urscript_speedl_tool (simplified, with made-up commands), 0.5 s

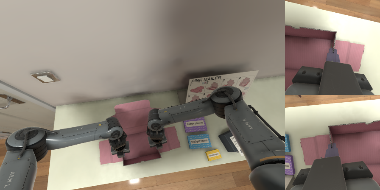R 91 858 23, 11 95 -29, -96 3 -28, 2. L -118 859 -21, 0 95 -31, -99 -4 -13, 1. Base. Head -12 68. Camera 927, 0 92 38, 100 0 0

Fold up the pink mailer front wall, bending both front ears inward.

right: speedl(in_tool([0.001, 0.000, -0.001, 0.01, 0.01, 0.00]), a=5)
right: rq_move(115)
left: speedl(in_tool([0.000, -0.001, 0.001, 0.00, 0.00, -0.01]), a=5)
left: rq_move(92)
set_base([0.000, 0.000, 0.000])
set_head([0.00, 0.00])
